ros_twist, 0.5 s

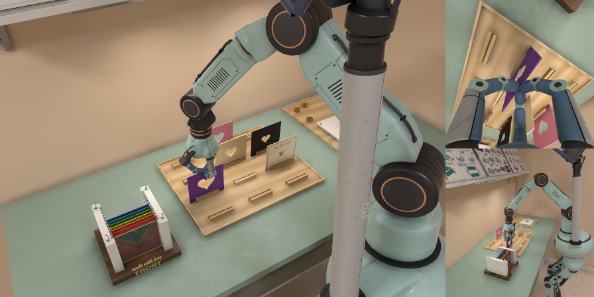R 436 237 106, 0 0 -100, 100 0 0, 1, tips 0 -10 133, 6 5 133, -7 5 132. Base. Camera -340 584 876, 69 -37 -62, -49 -87 -4

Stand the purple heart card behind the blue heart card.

twist: {linear: {x: 0.000, y: 0.001, z: 0.038}, angular: {x: 0.00, y: 0.00, z: 0.00}}
gripper: {position: 0.000}
thumb: {thumb_x: 0.000, thumb_y: 0.003, thumb_z: -0.002}
index: {index_x: -0.004, index_y: -0.004, index_z: -0.003}
middle: {middle_x: 0.006, middle_y: -0.005, middle_z: -0.004}
cmd_vel: {linear: {x: 0.000, y: 0.000}, angular: {z: 0.000}}
